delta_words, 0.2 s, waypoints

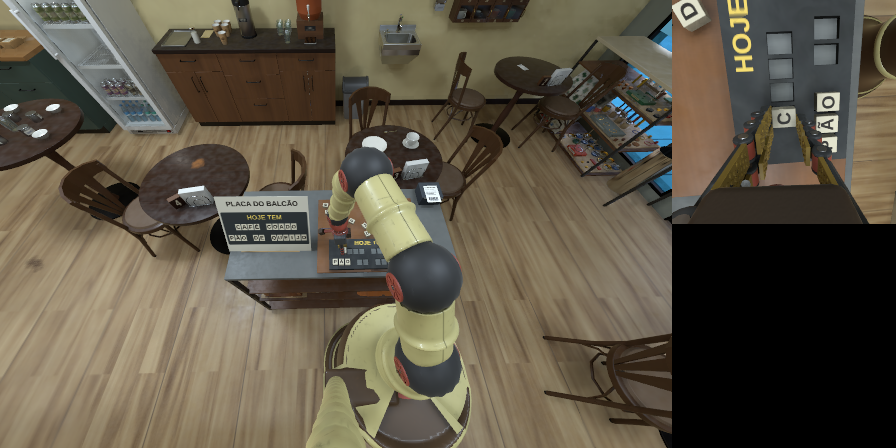R 35 1010 453, 10 99 -6, 2 -7 -100, 30. Base. Head -2 59. Camera 1068, 0 86 51, 100 0 0

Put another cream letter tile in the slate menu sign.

R down 4 tipaway 0 open 6 B500500500 E499500
